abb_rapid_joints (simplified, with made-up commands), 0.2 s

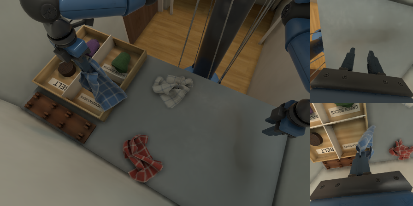R joints 17 17 98 1 -113 -18, 516 -346 282, 5 0 -100, -3 100 0, 2. L joints 18 -8 110 0 -103 -107, 371 312 186, 0 0 -100, 100 3 0, 36. Torso joints 836. Base. Camera 665 47 731, -31 -22 -93, -49 87 -4
T_ROB_R: MoveAbsJ [17.1,17.0,98.2,1.0,-112.7,-18.2], v10, fine, tool0;
T_ROB_R: g_MoveTo 2.2;
T_ROB_L: MoveAbsJ [18.3,-7.6,110.4,0.0,-102.8,-106.6], v10, fine, tool0;
T_ROB_L: g_MoveTo 36.0;
Set_torso [835.6];
Set_base [0.0,0.0,0.0];

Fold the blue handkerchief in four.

T_ROB_R: MoveAbsJ [18.5,17.2,99.4,1.4,-112.9,-19.4], v80, fine, tool0;
T_ROB_R: g_MoveTo 0.5;
